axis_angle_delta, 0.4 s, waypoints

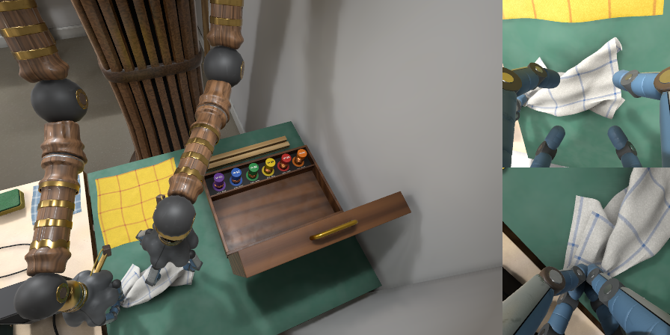R 679 -285 39, 0 14 -99, 98 18 3, 0, tips 0 -7 180, 8 3 183, -6 12 179, -13 1 179. L 633 -116 104, 1 -21 -98, -72 68 -16, 95, tips 0 58 179, 57 0 179, 0 -57 179, -57 0 179. Camera 839 -25 922, -43 25 -87, 35 93 9

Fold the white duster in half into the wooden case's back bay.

right position: 0.0 0.0 0.0; rotation: 0.41 -0.02 -0.91 0.4; thumb: 0.0 3.9 -3.2; index: -6.0 -0.3 -5.4; middle: 0.6 -4.8 -4.4; ring: 4.9 -0.1 -4.4
left position: 2.5 -1.5 -2.3; rotation: -0.74 -0.66 0.13 0.7; gripper: 9.5; thumb: 0.0 -0.1 0.0; index: 0.0 0.0 0.0; middle: 0.0 0.0 0.0; ring: 0.0 0.0 0.0
